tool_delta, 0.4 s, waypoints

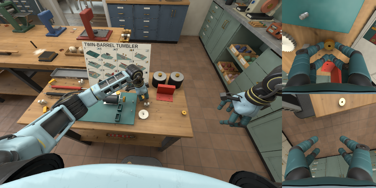R 362 407 178, 0 100 0, 28 0 96, 52, tips 19 -34 131, 19 34 131, -19 34 131, -19 -34 131. L 24 558 379, 26 96 2, -8 0 100, 20, tips 19 19 131, 19 -17 131, -19 -6 130, -19 6 130. Base. Camera 582, 0 81 58, 100 0 0

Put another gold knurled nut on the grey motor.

R500500500500500500501t500500500i500500500m500500500r500500500 L487500452500500500485t500492497i500513495m500512495r500488495 B500500500
